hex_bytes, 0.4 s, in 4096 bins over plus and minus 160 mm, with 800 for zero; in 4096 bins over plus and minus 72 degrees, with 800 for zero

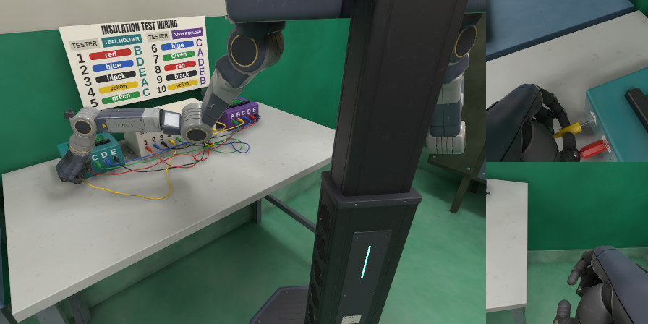R 552 377 1074, -40 91 -6, -14 0 99, 12, tips 17 28 106, 17 66 108, 6 43 74, -10 40 66, -21 39 59. L -546 500 803, -3 87 48, 76 -29 58, 1, tips 19 -35 106, 19 -56 108, 6 -45 62, -11 -43 55, -22 -42 50. Base. Camera 532, -2 50 87, 100 3 0

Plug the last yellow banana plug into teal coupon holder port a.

800800800800800800DFC800800800800800800800800800800800800800800800884809821800800800FFF800800800800800800800800800800800800800800800800800800
